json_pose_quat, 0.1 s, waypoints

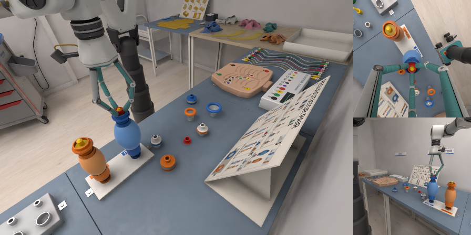R 443 -334 240, 0 0 -100, -47 88 0, 20, tips 0 -17 199, 14 8 199, -15 8 199. Base. Camera 844 -484 540, -54 52 -67, 73 68 -6
{"arm": {"position": [0.443, -0.334, 0.240], "rotation": [0.000, -0.244, 0.970, -0.001], "gripper": 0.020, "thumb": [0.000, -0.017, 0.199], "index": [0.014, 0.008, 0.199], "middle": [-0.015, 0.008, 0.199]}, "base": [0.000, 0.000, 0.000]}

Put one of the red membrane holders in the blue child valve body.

{"arm": {"position": [0.443, -0.334, 0.239], "rotation": [0.001, -0.248, 0.969, -0.002], "gripper": 0.023, "thumb": [0.000, -0.019, 0.199], "index": [0.014, 0.009, 0.199], "middle": [-0.017, 0.009, 0.199]}}
